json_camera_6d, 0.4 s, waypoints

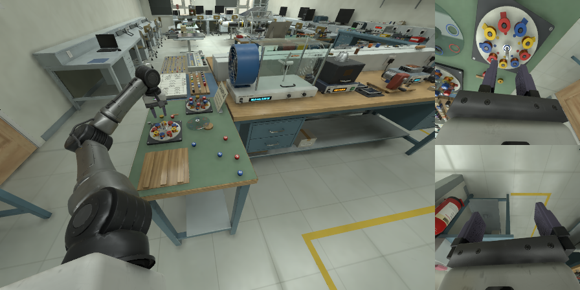R 373 539 -156, 0 71 70, -36 -65 67, 94. L -286 -157 717, 0 71 70, -92 27 -28, 36. Base. Head 69 45. Camera 511, 0 -71 -70
{"right": {"position": [0.373, 0.539, -0.156], "rotation": [-0.934, 0.251, -0.254, -0.357, -0.655, 0.666], "gripper": 0.094}, "left": {"position": [-0.286, -0.157, 0.717], "rotation": [0.393, 0.646, -0.654, -0.919, 0.274, -0.282], "gripper": 0.036}, "base": [0.000, 0.000, 0.000], "head": [1.206, 0.778]}

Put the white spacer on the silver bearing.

{"right": {"position": [0.373, 0.539, -0.156], "rotation": [-0.934, 0.251, -0.254, -0.357, -0.655, 0.666], "gripper": 0.094}, "left": {"position": [-0.395, -0.171, 0.812], "rotation": [0.602, 0.563, -0.567, -0.799, 0.420, -0.431], "gripper": 0.036}, "base": [0.000, 0.000, 0.000], "head": [1.206, 0.778]}
